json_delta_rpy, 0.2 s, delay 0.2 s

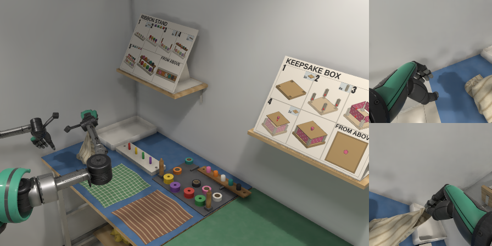R 744 -326 187, 56 0 -83, 78 33 53, 0, tips 14 41 124, 22 49 125, 4 50 125, -12 47 122, -27 49 109. L 664 -144 115, 24 -29 -93, -73 -69 3, 41, tips 15 -19 125, 21 -75 126, 4 -75 125, -13 -75 122, -27 -77 109. Base. Camera -1061 -789 1165, 88 -1 -47, 0 -100 1

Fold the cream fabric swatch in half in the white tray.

{}
